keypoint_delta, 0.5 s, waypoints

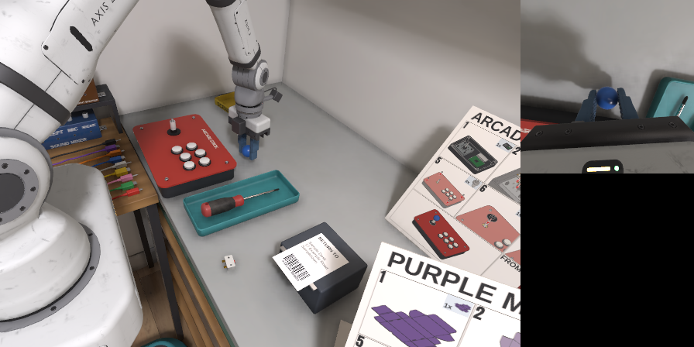R -4 519 725, 1 100 1, 69 0 -72, 33. Base. Camera 554, 4 63 77, 100 -6 0

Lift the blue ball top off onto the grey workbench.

R500521501489500511510500489 B500500500
